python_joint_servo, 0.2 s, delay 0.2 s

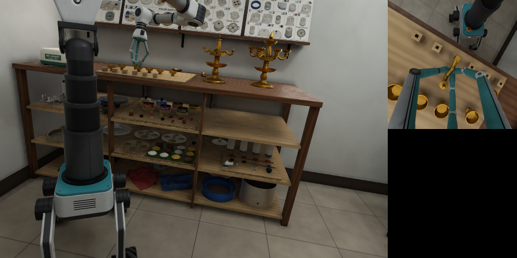R joints 54 64 -61 100 -93 94 153, 413 -285 865, -21 13 -97, 51 86 1, 4, tips 0 -17 198, 3 3 200, -4 3 199. Torso joints 376. Base. Camera -1089 -61 1016, 87 -37 -33, -35 -93 10
arm.servo_j([0.945, 1.124, -1.068, 1.750, -1.626, 1.634, 2.669])
arm.gripper.move(0.004)
arm.move_thumb(0.000, -0.017, 0.198)
arm.move_index(0.003, 0.003, 0.200)
arm.move_middle(-0.004, 0.003, 0.199)
torso.move(0.376)
base.move(0.000, 0.000, 0.000)

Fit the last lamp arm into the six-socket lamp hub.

arm.servo_j([0.988, 1.192, -1.034, 1.788, -1.588, 1.701, 2.574])
arm.gripper.move(0.018)
arm.move_thumb(0.000, 0.001, 0.192)
arm.move_index(-0.021, -0.012, 0.186)
arm.move_middle(0.018, -0.011, 0.187)
